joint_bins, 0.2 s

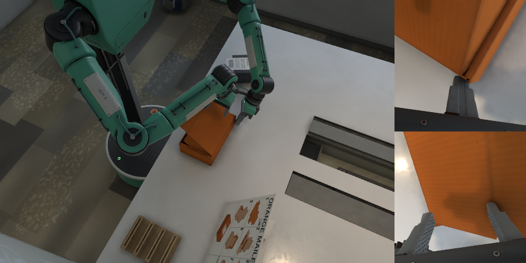R joints 63 25 -77 98 73 -97 -20, 531 -58 175, -13 1 -99, -99 -1 13, 76. L joints 67 18 -97 65 108 -58 54, 609 0 50, -23 -46 -86, -34 86 -38, 0. Torso joints 865. Base. Camera 843 -704 1218, -27 43 -86, 87 49 -3

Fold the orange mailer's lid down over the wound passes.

121 128 124 127 124 132 128 175 128 128 128 128 128 128 128 0 128 128 128 128
